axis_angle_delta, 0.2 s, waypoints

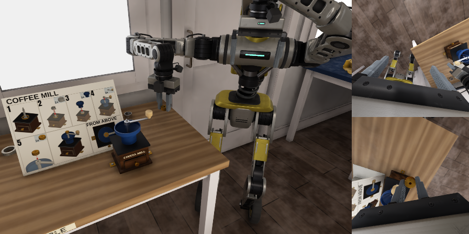R 341 -321 224, 0 0 -100, 25 97 0, 26. L 403 -26 442, 0 0 -100, 0 -100 0, 110. Base. Camera 1094 -90 637, -84 -20 -50, -24 97 0

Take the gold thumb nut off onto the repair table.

right position: -1.4 2.4 -4.5; rotation: 0.13 -0.04 -0.99 3.5; gripper: 0.0
left position: 0.0 0.0 0.0
base: 0.0 0.0 0.0
